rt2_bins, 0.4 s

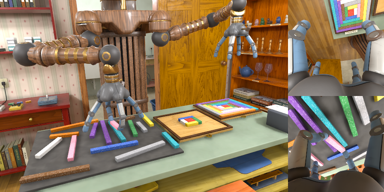R 657 -219 77, 0 -1 -100, 98 20 0, 78, tips 0 -48 179, 127 0 171, 0 49 179, -127 0 171. L 466 553 298, 0 0 -100, 57 -82 0, 195, tips 0 110 179, 110 0 179, 0 -110 179, -110 0 179. Camera 1461 -349 418, -91 30 -27, 32 95 -4

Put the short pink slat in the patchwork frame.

0 129 202 128 128 128 118 172 128 128 128 128 128 128 128 128 128 128 128 128 128 128 128 128 128 128 0 128 128 128 128 128 128 128 128 128 128 128 128
